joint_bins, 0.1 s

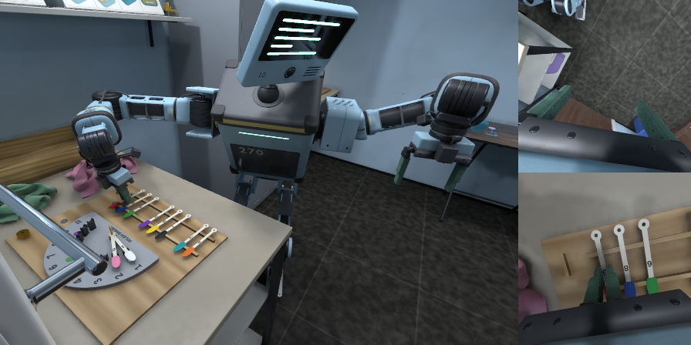R joints 136 81 -103 117 101 -93 58, 396 -405 27, -20 9 -98, 38 93 0, 7. L joints 35 111 23 112 118 -101 29, 391 436 231, 0 0 -100, 0 100 0, 110. Torso joints 261. Base. Camera 1006 107 548, -86 -12 -50, -17 98 7

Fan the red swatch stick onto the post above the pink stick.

129 128 129 128 129 126 128 0 128 128 128 128 128 128 128 255 128 128 128 128
